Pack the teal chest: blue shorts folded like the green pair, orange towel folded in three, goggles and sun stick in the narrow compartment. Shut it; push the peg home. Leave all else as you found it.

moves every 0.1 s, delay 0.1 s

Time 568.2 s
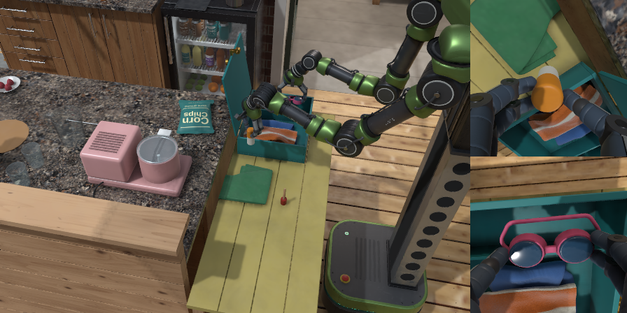C546 R564835674502600506598500481089t500447646i512553647m488553646e655785623 L515813593500600500440500580024t500521645i512479647m488481646e599770535

R501506499
R501514499
R501521499
R501524499
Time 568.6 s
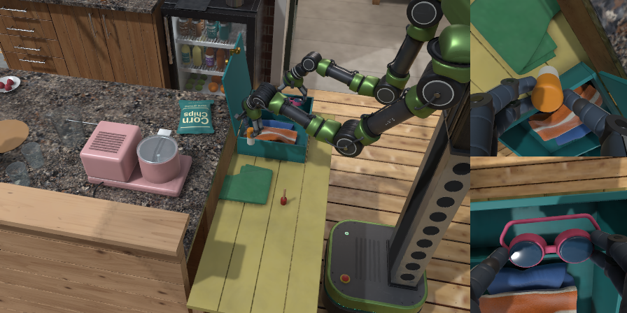C546 R564838674502600506598500482089t500447646i512553647m488553646e655785623 L514813593500600500440500580024t500521645i512479647m488481646e599770535

R501526499
R501527499501500500500
R500526499
R500525499
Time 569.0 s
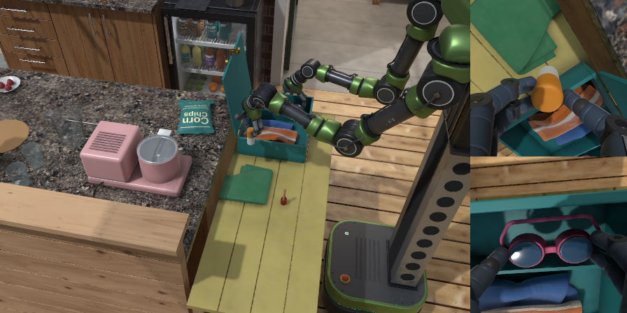C546 R564848674502600507598499482089t500447646i512553647m488553646e655785623 L514813593500600500440500580024t500521645i512479647m488481646e599770535

R501524499
R501521499
R501513499
hold
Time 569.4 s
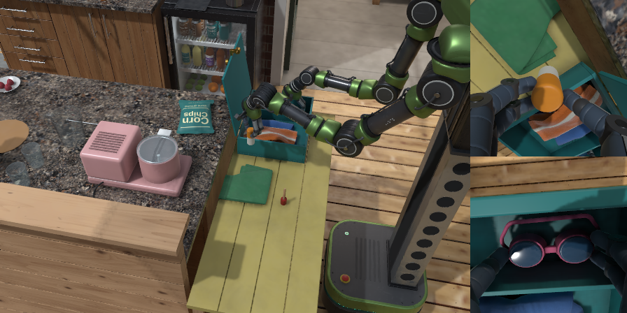C546 R564856674502600507598499482089t500447646i512553647m488553646e654785624 L514813593500600500440500580024t500521645i512479647m488481646e599770535

R501501499
hold
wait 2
R500500499
R500502499
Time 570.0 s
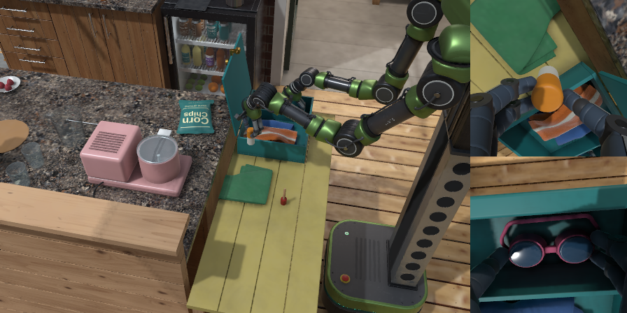C546 R564857674502600507598500482089t500447646i512553647m488553646e654785624 L514813593500600500440500580024t500521645i512479647m488481646e599770535

R500503499
R501503499500499500500
R501503499
R501503500
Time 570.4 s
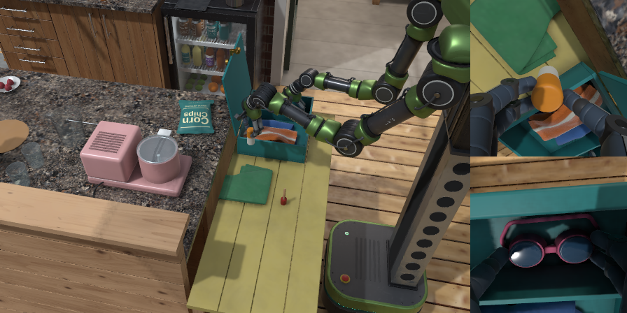C546 R564858674502600507598499482089t500447646i512553647m488553646e653785624 L514813593500600500440500580024t500521645i512479647m488481646e599770535

R501503500 Li500511496
R501499499
hold
hold
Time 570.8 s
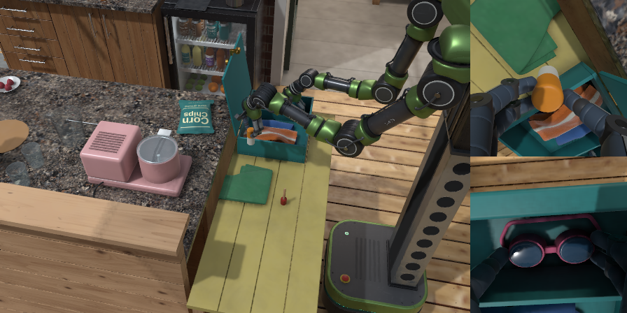C546 R564859674502600507598499482089t500447646i512553647m488553646e653784624 L515813593500600500440500580024t500521645i512479647m488481646e599770535

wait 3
Rt500504500i500496501
R501499500t500502500i500498500m500497500
Rt500499500i500501500m500501500
Rt500498500i500502500m500502500
Rt500497500i500504500m500503500
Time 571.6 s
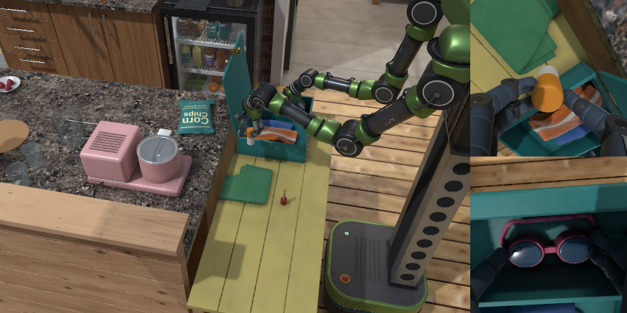C546 R564859674502600507598499482091t500446646i512554647m488554646e653785624 L514813593500600500440500580024t500521645i512479646m488481646e599770535

Rt500496500i500505500m500504500
Rt500491500i500509500m500510500
Rt500491500m500508500
hold
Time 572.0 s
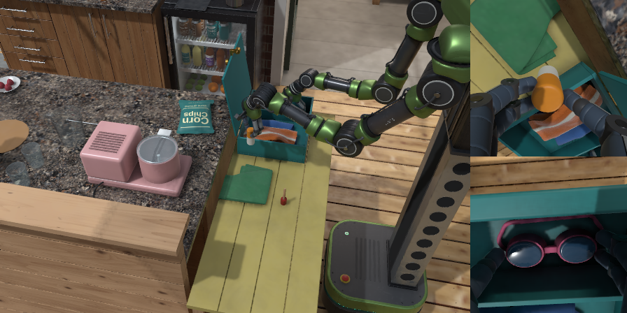C546 R564859674502600507598499482104t500440646i512561647m488561646e653785624 L514813593500600500440500580024t500521645i512479646m488481646e599770535

hold
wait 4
R501490499
R501481499
R501472499
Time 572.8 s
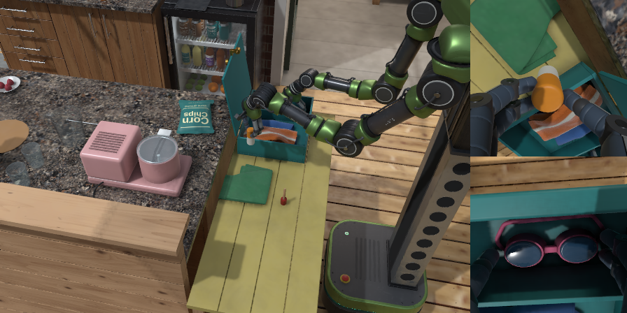C546 R564858674502600507598499482112t500435646i512564647m488564646e653785624 L514813593500600500440500580024t500521645i512479646m488481646e599770535

R501468499
R501465499
R501464499499501500500
R501464499
